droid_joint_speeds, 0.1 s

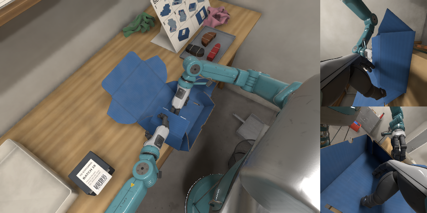R joints 42 39 -29 106 81 -88 -49, 443 -177 867, 1 1 -100, 1 100 1, 73, tips 15 2 124, 21 90 125, 4 89 125. L joints 83 39 -100 121 -8 -21 32, 473 -31 934, 71 -39 -59, 22 91 -35, 69, tips 15 -6 125, 20 -91 125, 4 -88 125. Torso joints 263. Base. Camera 229 172 1628, 35 -36 -87, -81 -58 -8

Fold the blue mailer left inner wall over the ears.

[-0.03, -0.01, -0.02, -0.04, -0.02, 0.03, -0.04, 0.26, 0.000, 0.000, 0.000, 0.000, 0.000, 0.000, 0.000, 0.000, 0.000, -0.09, 0.00, 0.04, -0.04, -0.02, 0.03, -0.04, 0.29, 0.000, 0.000, 0.000, 0.000, 0.000, 0.000, 0.000, 0.000, 0.000, 0.017, 0.000, 0.000, 0.00]
